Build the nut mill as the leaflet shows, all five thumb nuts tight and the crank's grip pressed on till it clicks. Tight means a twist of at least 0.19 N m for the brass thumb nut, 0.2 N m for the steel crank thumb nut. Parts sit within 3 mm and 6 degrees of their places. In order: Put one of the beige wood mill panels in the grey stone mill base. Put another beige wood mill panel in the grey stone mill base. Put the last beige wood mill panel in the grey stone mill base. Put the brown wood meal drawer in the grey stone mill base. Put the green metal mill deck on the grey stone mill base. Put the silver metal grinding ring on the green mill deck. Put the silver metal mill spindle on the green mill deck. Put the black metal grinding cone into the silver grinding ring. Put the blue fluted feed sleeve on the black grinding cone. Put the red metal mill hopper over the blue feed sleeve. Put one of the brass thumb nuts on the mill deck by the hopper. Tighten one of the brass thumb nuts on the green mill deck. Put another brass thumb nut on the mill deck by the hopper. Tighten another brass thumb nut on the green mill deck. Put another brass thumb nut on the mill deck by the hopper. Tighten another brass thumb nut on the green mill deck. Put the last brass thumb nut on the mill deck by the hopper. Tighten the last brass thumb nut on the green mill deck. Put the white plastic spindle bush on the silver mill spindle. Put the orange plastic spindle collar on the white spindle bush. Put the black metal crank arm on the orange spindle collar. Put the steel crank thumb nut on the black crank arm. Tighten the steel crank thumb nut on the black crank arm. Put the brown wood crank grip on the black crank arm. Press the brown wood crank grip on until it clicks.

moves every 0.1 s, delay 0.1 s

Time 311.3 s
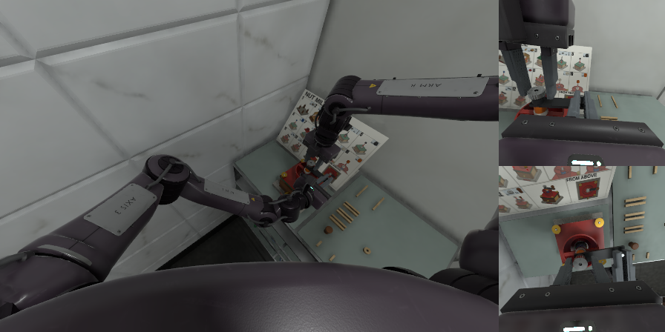C555 R559637343500600500556500417036e602534292 L572637329578517560561500421007e451588297

hold
hold
hold
R499499497500524500500
R499499497500548500500
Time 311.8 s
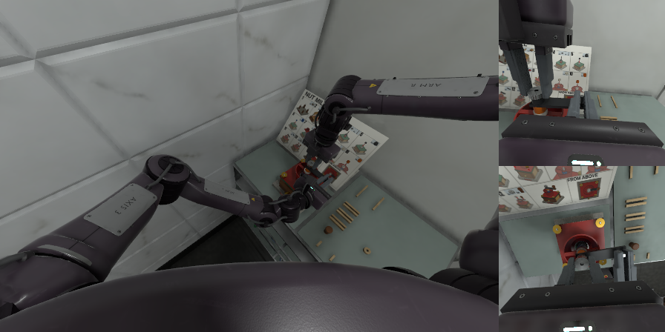C555 R558637343500600500556500417026e602534292 L572637329578517560561500421007e451588296

R500499498500557500500
R500499498499558500500e501509502
R500499498499558500500
R499499498500558499500
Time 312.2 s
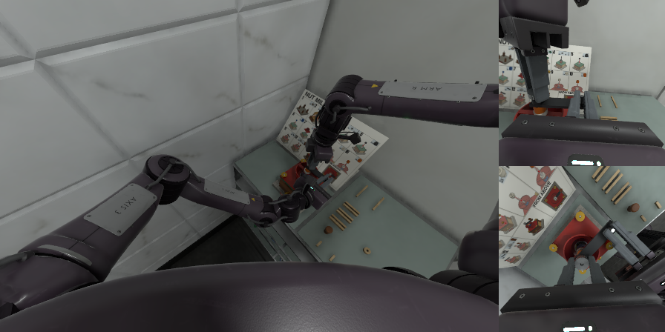C555 R558637343499600500481500402026e604538291 L572637329578517560561500420007e451588296

R499499498500558499500
R500499498500557500500e500507501
R500499498500557500500
R500499498500557500500e498503502
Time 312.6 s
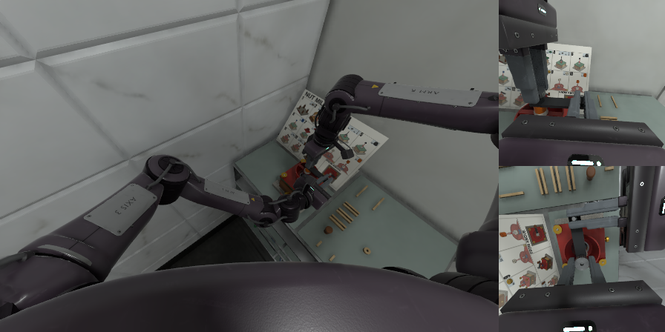C555 R558637343500600500412500452026e605542291 L572637329578517560561500420007e451588296

R500499498500558499500e498499502
R499499498500557499500
R499499498500557499500e496498503
R500499498499558500500
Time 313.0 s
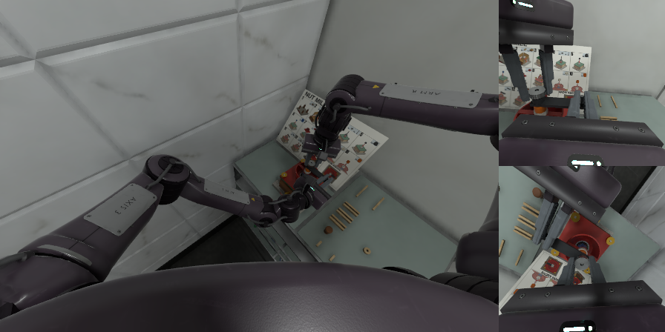C555 R558637343500600501406500535026e605543291 L572637329578517560561499420007e451588296

R500499498499558500500e498501502
R500499498500557500500e497497502
R500499497500557499500
R500499497499557499500e497501503
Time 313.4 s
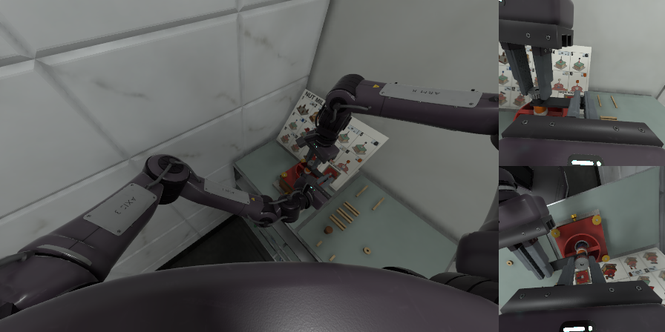C555 R558637343499600501467499594026e605542291 L572637329578517560561500420007e451587296

R500499497499557500500e496498503
R500499497499557500500
R500499497499557500500e498501502
R500499497499558500500e496498503
